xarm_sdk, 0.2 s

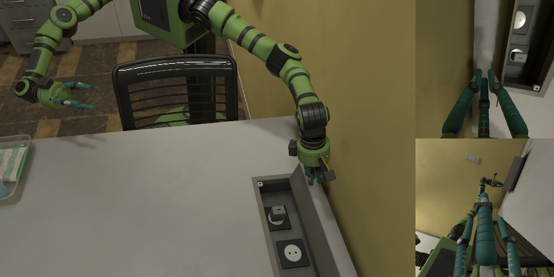R 538 119 974, -32 94 15, 72 34 -61, 60. L 265 761 825, 0 28 -96, 97 -23 -6, 14. Camera 812 835 1578, -48 -42 -77, -63 77 -3
right.set_servo_cartesian([537.7, 118.8, 974.0, -76.5, -51.5, 8.4])
right.set_gripper_position(498)
left.set_servo_cartesian([264.7, 761.3, 824.6, -176.2, -15.8, 75.7])
left.set_gripper_position(119)

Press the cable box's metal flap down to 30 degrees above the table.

right.set_servo_cartesian([537.8, 118.4, 974.1, -76.5, -51.5, 8.4])
left.set_servo_cartesian([276.7, 749.9, 818.1, -176.0, -16.0, 75.7])
